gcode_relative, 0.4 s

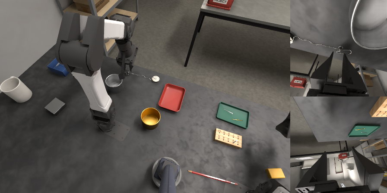R 310 -323 115, 63 26 -73, -38 92 0, 75. L 350 367 37, 30 7 -95, -24 97 0, 30. Camera -98 32 632, 48 25 -84, 46 -89 0

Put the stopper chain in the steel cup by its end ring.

T2 G91 G1 X-0.9 Y0.5 Z-9.1 A-0.1 B0.5 C0.2 S30.0
